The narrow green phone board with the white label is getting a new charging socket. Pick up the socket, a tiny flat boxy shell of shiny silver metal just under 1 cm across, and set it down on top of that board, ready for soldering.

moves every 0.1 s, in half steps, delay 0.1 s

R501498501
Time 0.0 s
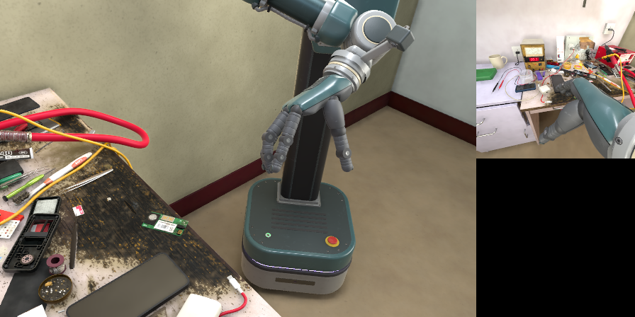C537 R526588364503579439403487478096t515488623i521606624m504606625r487607622l472604602e479529432

Rm500498500
Ri498500500m500481499r500489501l500498501
Ri496500500m500456485r500458494l502476507
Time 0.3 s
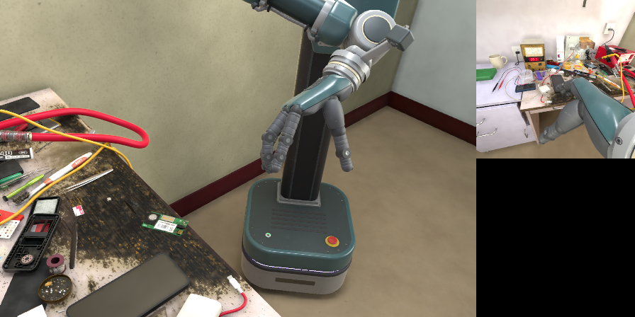C537 R526588364503580439403487478096t515488623i521606624m504605625r487606622l472604602e479529432

Ri495500500m502444462r502436467l506446496
R503500503m502458456r503448447l507439468
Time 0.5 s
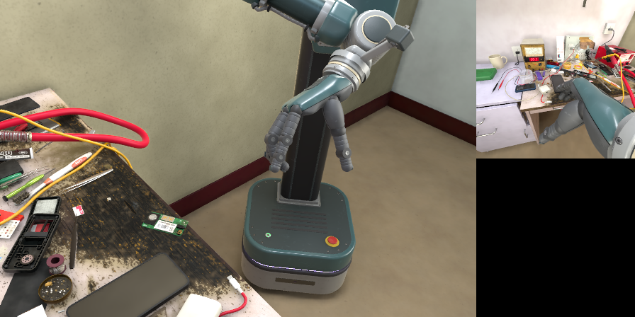C537 R526588364503580439403487478086t515488623i518605624m504573618r487578620l473590608e479529432

Ri498500500m502482468r502476456l504462454
Rl502488463
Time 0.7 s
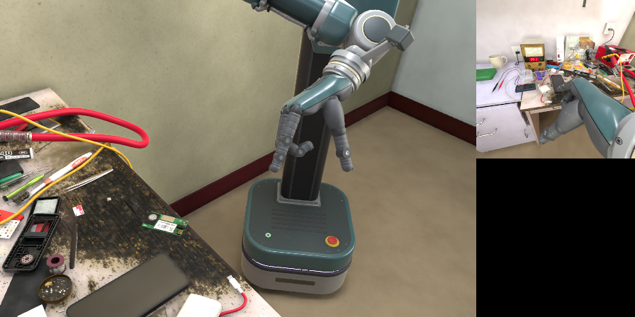C537 R526588364503580439403487478072t515488623i516604624m506545585r490540581l478542587e479529432

Rm500499494l500500483
Ri500499500m500500496r500501495
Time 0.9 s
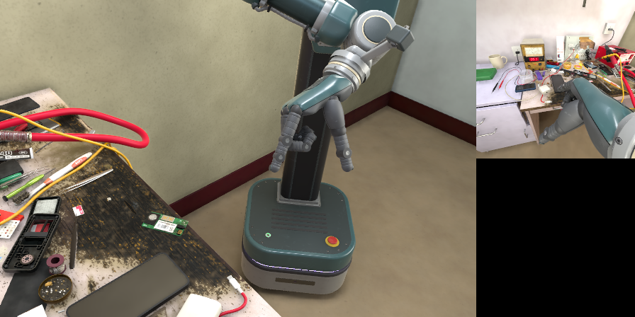C537 R526588364503580439403487478072t515488623i516605624m506544578r490539571l478539563e479529432

R486502506t500506501i500494501
R463506511503498503500t500511501i499489501m500500498
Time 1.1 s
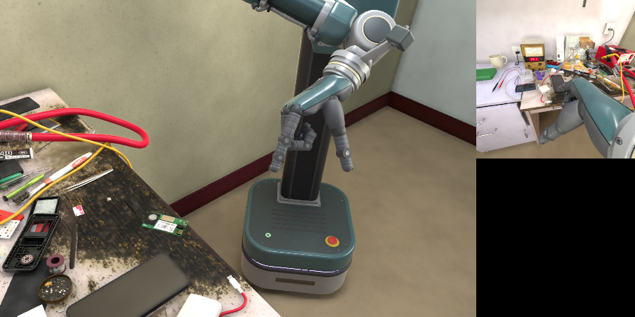C537 R526588364503580439403487478071t515488623i516604624m506544576r490540568l478539560e479529432

R438510520506496506500t500512501i499485498
R418516526506496508500t500511499i500486492
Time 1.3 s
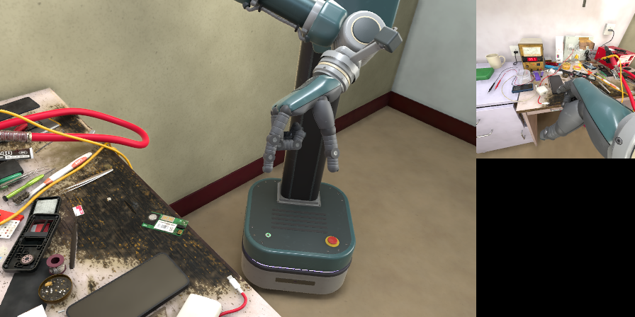C537 R520589365502581441404486477059t515496624i515596625m506544575r490540566l478539560e476530434

R407518529509498511500t500511493i500487485
R407520529511498517500t500513485i501489485
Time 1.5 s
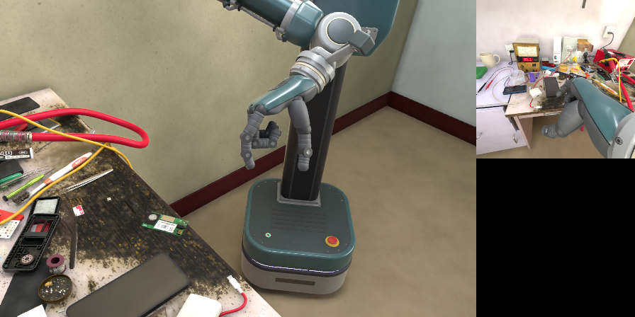C537 R510591368500582443405483475047t515503624i515585620m506544574r490540566l478539560e469530439

R410520529511498520500t500511484i501490490
R410522529511500520500t501509489i502490497e456506547
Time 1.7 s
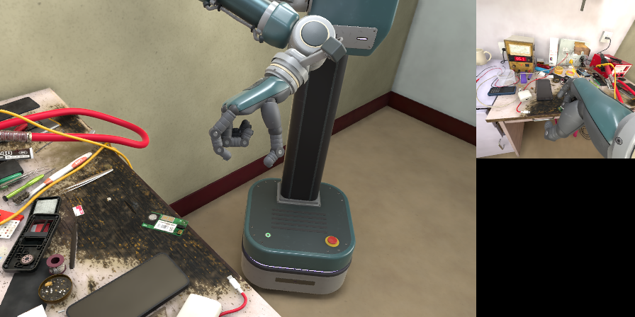C537 R500593372495584447406478473034t516512615i516578609m506544574r490540566l478539560e462531444

R408524527509500520500t501511495i501490500e458506548
R408522527506498517500t501510498i501489500e446532557
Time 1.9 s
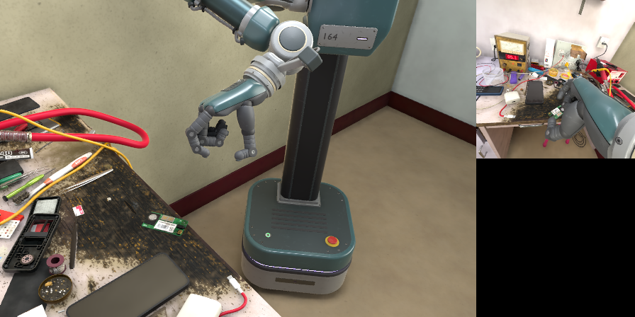C537 R489596375489586450408472472026t516517608i517572608m506544574r490540566l478539560e457532450

R410526529506498514500t501511499i500495500e439552564
R408528530506498514500i501496500e444560568
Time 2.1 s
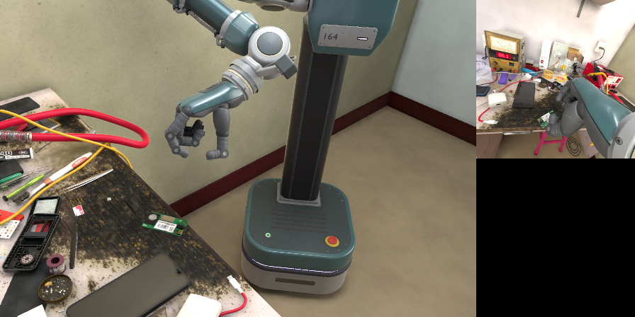C537 R479599378485586452410468471016t517524607i517565608m506543574r490540566l478539560e452535456

R411528527510496513500t501505500e451558572
R411528524520496508500t500497500i501497499e459548572
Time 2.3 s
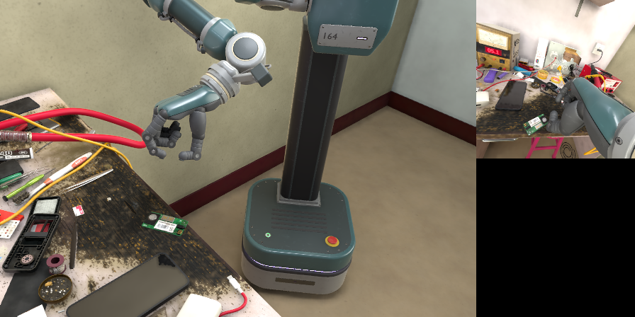C537 R468602381481587454412464469010t517529606i518564608m506543574r490540566l478539560e445541463

R412530523527498501500t500501498i501492496m500500498r500500498l501501498e469542565
R417530524530496496500t500501500i500499500m500500501r500499500l501500500e476534561
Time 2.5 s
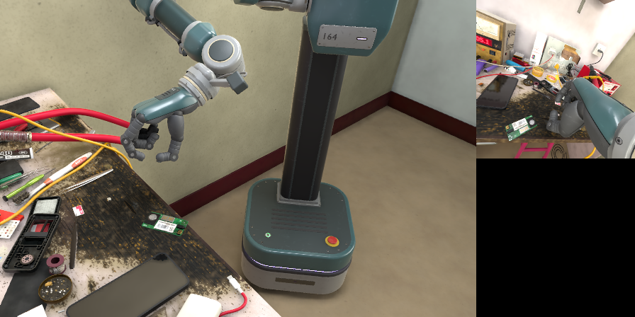C537 R458605383480590462413465464010t517528606i518563608m506543574r490540566l478539560e441546471

R424532523530496493500t500503499i500497499m501500500r500500499l501500499
R434530519523496491500t501507498i501496499m500500498r500500497l500500498
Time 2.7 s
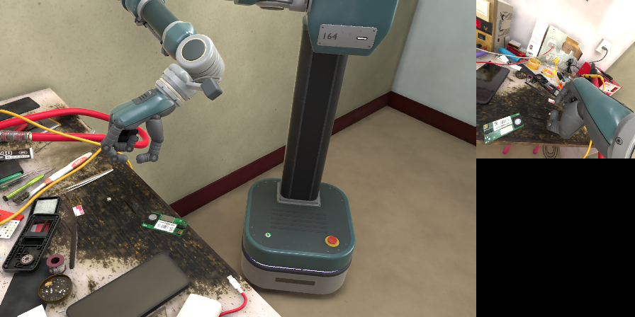C537 R449609386482594472413472460007t517530606i518560607m506543574r490540566l479539559e438550478

R456520513514496494500t500501501i499502501m500500501r500500501l500500501
R482508507t500500501m500500501l500500501
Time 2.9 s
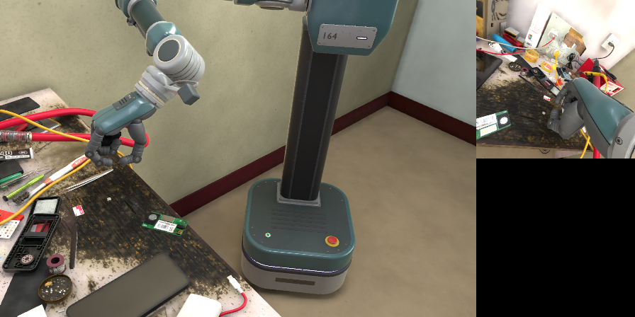C537 R443613388486597479413478456002t518533605i519557606m506543572r490540564l479539558e437552482

Rr500500502
R504498501
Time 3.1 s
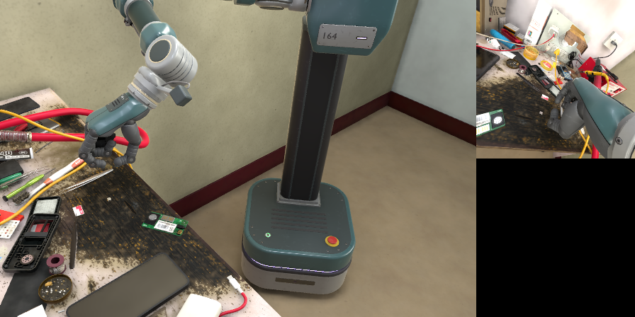C537 R441613389486597480413479455005t518532606i518561608m506543574r490540566l479539560e436552484

Rt500499500i500501500
hold
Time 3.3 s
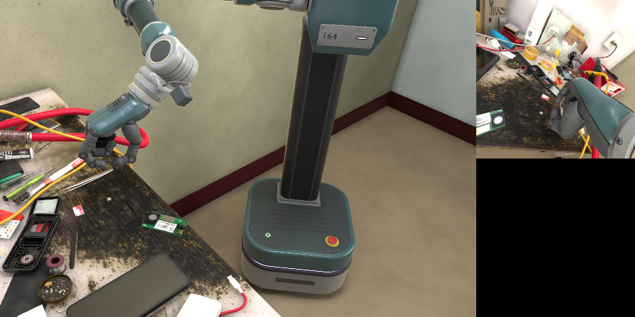C537 R441613389486597480413479455006t517532606i518562608m507543574r490540566l479539560e436552484

hold
R504496501
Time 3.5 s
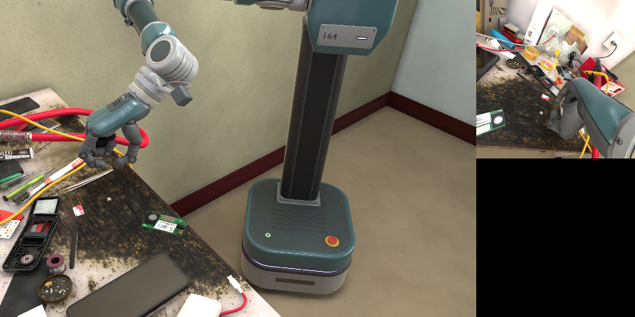C537 R441613389486597480413479456007t517531606i518563608m507543574r490540566l479539560e436552484

hold
hold
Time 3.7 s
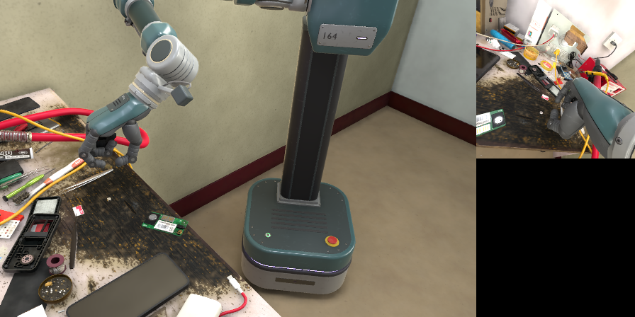C537 R442613389486597480413478456007t517531606i518563608m507543574r490540566l479539560e436552484

R501502501
R499518496507500496500
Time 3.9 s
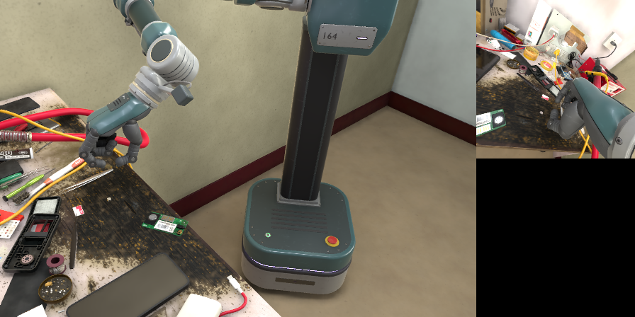C537 R442613389486597480413478456007t517531606i518563608m507543574r490540566l479539560e436552484

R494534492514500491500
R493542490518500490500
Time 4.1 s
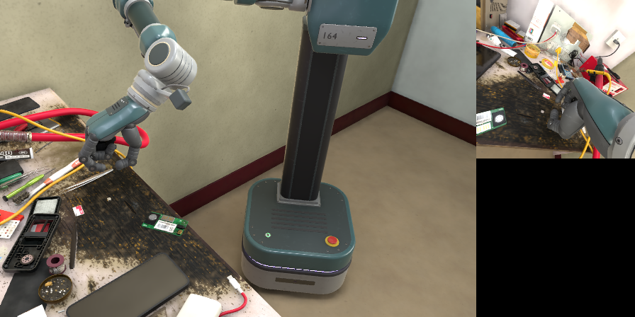C537 R441616388488598484413482455007t517531606i518563608m507543574r490540566l479539560e437552483

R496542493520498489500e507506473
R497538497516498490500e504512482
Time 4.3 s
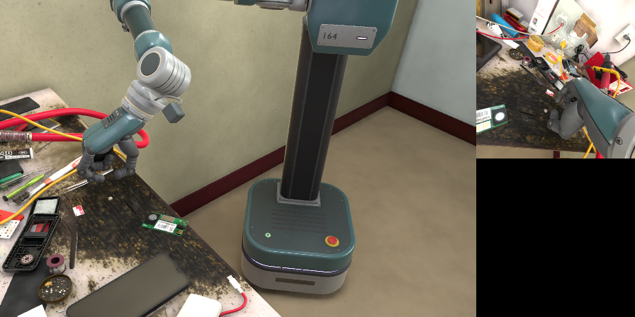C537 R440621387492599491412489453007t517531606i518563608m507543574r490540566l479539560e437552479

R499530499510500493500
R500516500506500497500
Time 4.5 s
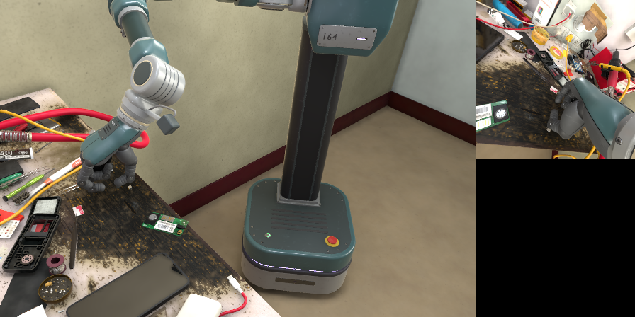C537 R440625387496600496412495452007t517531606i518563608m507543574r490540566l479539560e438553477

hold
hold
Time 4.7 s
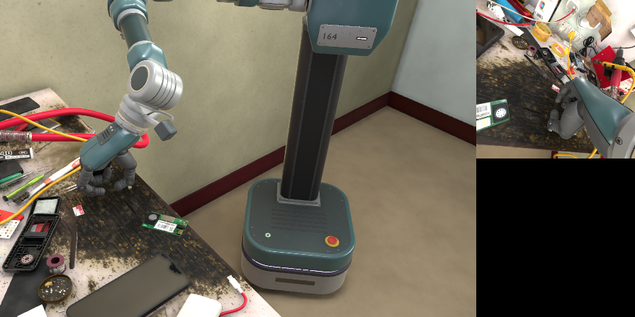C537 R440627387497600498412496452007t517531606i518563608m507543574r490540566l479539560e438554476

R503498503500500500500
R506496506
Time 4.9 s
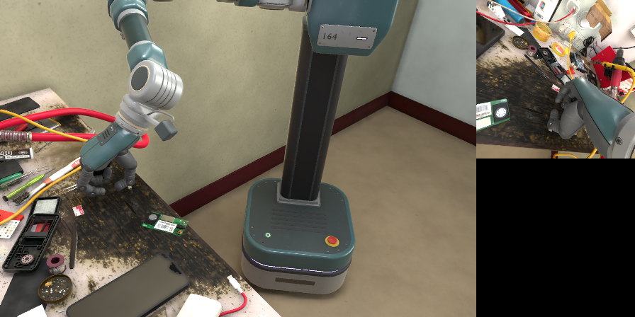C537 R440627387497600498412496452007t517531606i518563608m507543574r490540566l479539560e438553476

R520490523
R536486541
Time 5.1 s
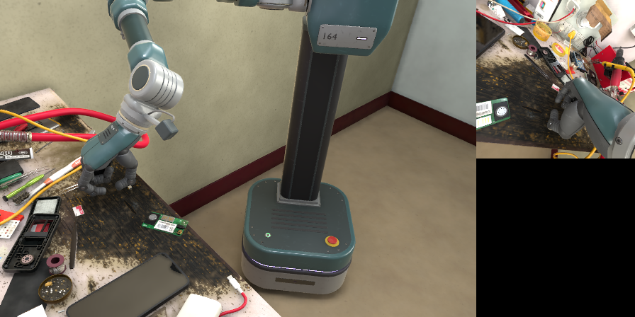C537 R441626388497600498412496452007t517531606i518563608m507543574r490540566l479539560e438553476

R536496544
R528508534
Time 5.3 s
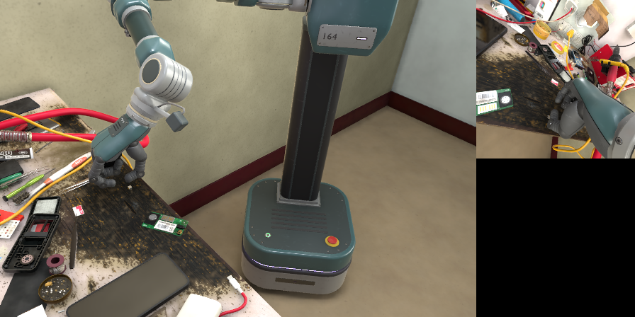C537 R445625392497600498412496452007t517531606i518563608m507543574r490540566l479539560e437554479

R516512518
hold
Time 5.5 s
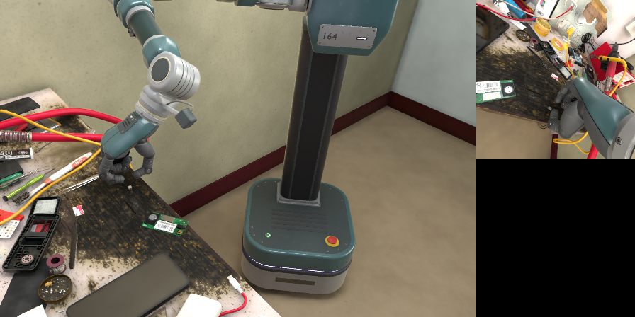C537 R447626396497600498412496452007t517531606i518563608m507543574r490540566l479539560e437555481

hold
R503498503
hold
